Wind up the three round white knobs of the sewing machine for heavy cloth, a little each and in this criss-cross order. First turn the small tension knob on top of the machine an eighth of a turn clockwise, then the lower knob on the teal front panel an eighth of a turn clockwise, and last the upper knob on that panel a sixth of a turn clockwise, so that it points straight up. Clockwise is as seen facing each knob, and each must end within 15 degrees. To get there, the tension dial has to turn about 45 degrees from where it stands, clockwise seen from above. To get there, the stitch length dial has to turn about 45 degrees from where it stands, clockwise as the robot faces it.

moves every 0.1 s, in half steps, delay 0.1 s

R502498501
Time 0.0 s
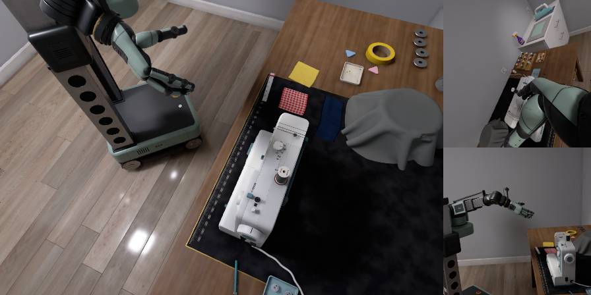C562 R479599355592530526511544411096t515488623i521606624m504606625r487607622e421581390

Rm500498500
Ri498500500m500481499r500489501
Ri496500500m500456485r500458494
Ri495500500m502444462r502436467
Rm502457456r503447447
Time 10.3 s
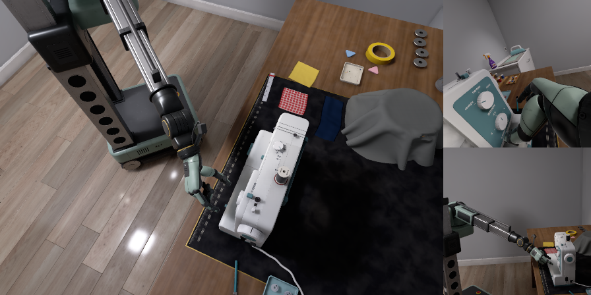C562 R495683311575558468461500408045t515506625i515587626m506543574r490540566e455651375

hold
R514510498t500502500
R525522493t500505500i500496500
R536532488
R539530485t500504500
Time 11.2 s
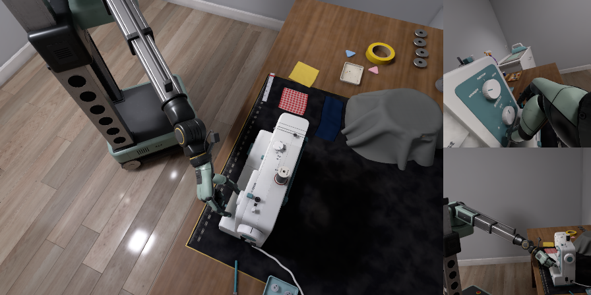C562 R504690308575557468461500408035t515512624i515581626m506543574r490540566e463657371

R512498497t500503500i500495500
R508498500t500504500i500495500
Rt500504500i500494500
Rt500504500i500494500
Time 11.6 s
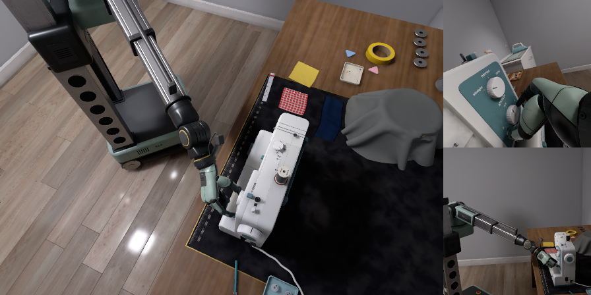C562 R506690307575558468461500408029t514516624i515576626m506543574r490540566e465658370

Rt500504500i500494500
Rt500504500i500499500
Rt500505500
Rt500505500
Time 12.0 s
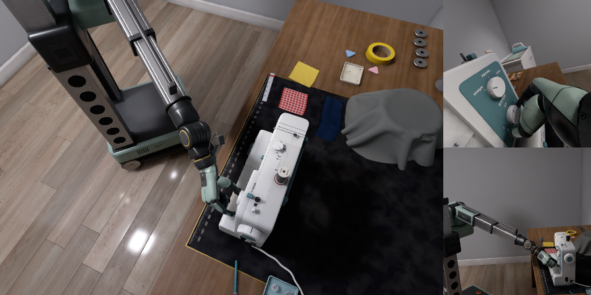C562 R506690307575558468461500408023t515520625i515573626m506543574r490540566e465658370

Rt500505500
Rt501503499i501493499
R500498500509500495500t501506499i501489498m500500498r500500498
R499498498518500491500t501510497i502485496m500500497r500500497
R499498498529500486500t501511498i502486497m500500497
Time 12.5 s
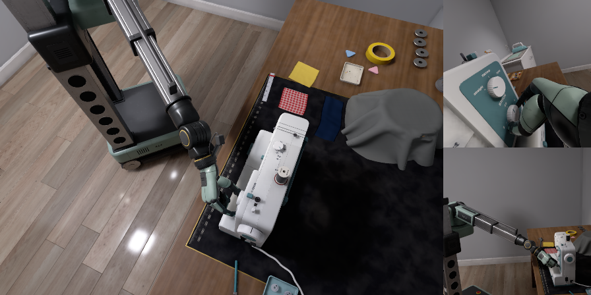C562 R506691307576558469461502408020t515523624i515572626m506543573r490540566e465657370

R499498498535500484500t501512497i501487497m500500497r500500497
R499498498541500483500m500500497r500500497
R499498498541500483500m500500497
R499498498541498483500m500500497r500501497
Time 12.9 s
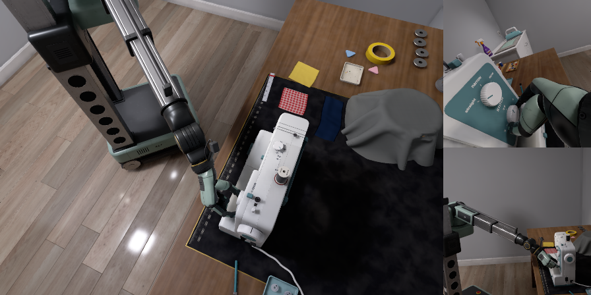C562 R506691306581555480461524411019t515523624i515571625m506543569r490540562e463653364

R499498498541498483500
R499498498543498482500m500500497r500501497
R499500498541500483500
R499500498541500483500
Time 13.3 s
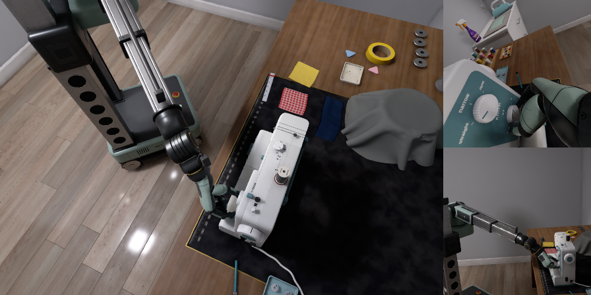C562 R506691306587549494466550420019t515523624i515571625m506543566r490541558e460649355

R500500500539500485500m500501498r500501498
R500498500528500488500
hold
hold
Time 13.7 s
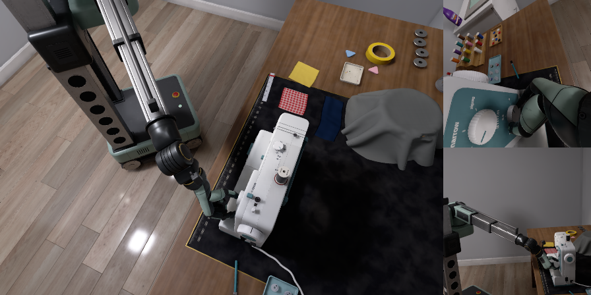C562 R506691306591541505472571435020t515523624i515571625m506544564r490542556e457648347

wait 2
R499498504t501506499i501493499
R497498505t500501500i500499500
R493498506t500499500i500501500
R488496508
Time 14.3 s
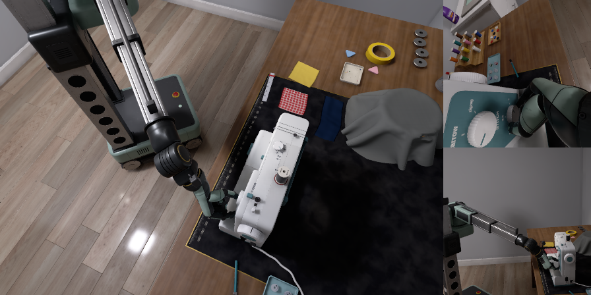C562 R506691306592540505473572436020t515523624i515572625m506544563r490542556e456648347

R478492512495500504500t500499500i500501500
R469484517489500505500t500499500
R466466520478500510500t500495500i500505500m500499504r500499504
R468448519469500515500t500491500i500508500m500500506r500499505
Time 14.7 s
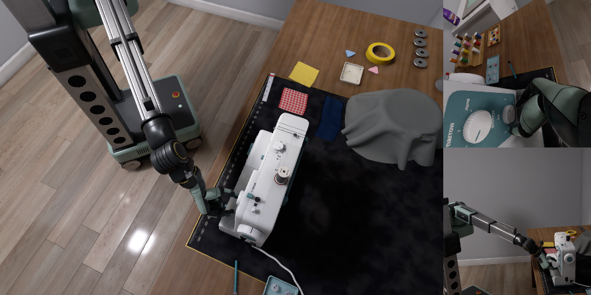C562 R502690308591541504472570434022t515522624i515573625m506544563r490542556e453647349

R480430518461500517500t500489500i500510500m500500506r500500507
R489424513459500517500t500490500i500508500m500500506r500499506
R500426508457500518500m500500505r500499505
R509436504459500517500
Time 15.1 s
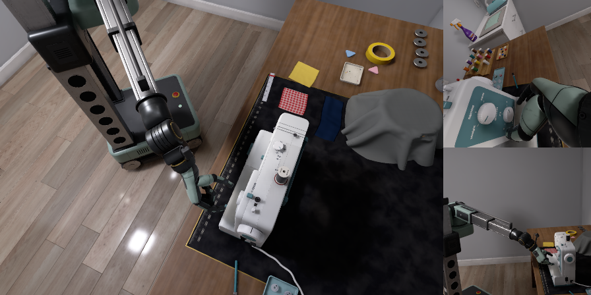C562 R498680310587549495466551421037t515511624i514583625m506544570r490541563e452639359

R517456502467500515500m500500502
R518474499474500511500r500500501
hold
R508494500492500502500
